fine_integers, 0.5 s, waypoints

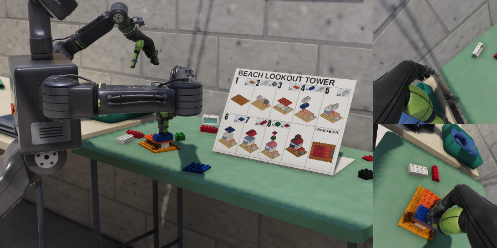R 414 90 71, 0 1 -100, -13 99 1, 0, tips 14 41 125, 23 47 125, 6 49 125, -10 41 61, -21 40 55. L 451 414 249, 0 0 -100, -92 -39 0, 96, tips 15 12 123, 21 -106 124, 4 -106 125, -13 -107 122, -28 -104 102. Base. Camera -160 -1637 564, 34 90 -25, 93 -36 -1
41441,9015,7103,-2060,31335,127,0,1415,4137,12480,2299,4743,12468,619,4935,12475,-954,4132,6066,-2117,4000,5500,45113,41434,24908,-26179,17323,-9,9600,1505,1202,12308,2109,-10567,12423,399,-10620,12530,-1252,-10691,12154,-2812,-10437,10222,0,0,0

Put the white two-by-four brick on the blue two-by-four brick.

41430,9058,7580,-1968,31327,129,0,1497,4447,12378,2417,5021,12558,627,4977,12551,-963,4150,6053,-2106,4015,5532,45082,41445,24919,-26116,17388,-21,9600,1505,1202,12308,2109,-10567,12423,399,-10620,12530,-1252,-10691,12154,-2812,-10437,10222,-2,-3,1
